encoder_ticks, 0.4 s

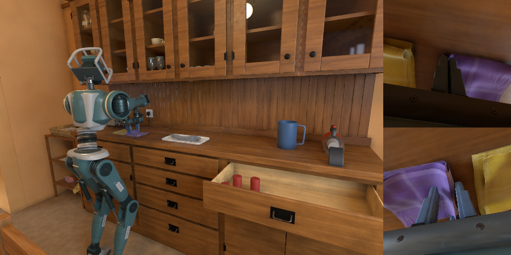R joints 92 -13 -108 73 -98 73 -88, 449 141 212, 26 -2 -97, 4 100 -1, 26. L joints 81 27 -89 76 83 -85 -133, 543 136 210, 0 0 -100, -5 -100 0, 2. Torso joints 443. Base. Camera -829 -1259 599, 84 50 -20, 51 -86 -3
3097,1899,819,2879,931,2881,1043,26,2967,2350,1035,2909,2987,1083,530,2,443,0,0,2048

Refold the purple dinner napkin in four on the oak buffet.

3097,1898,816,2874,925,2878,1043,26,2967,2350,1035,2909,2987,1083,530,3,443,0,0,2048
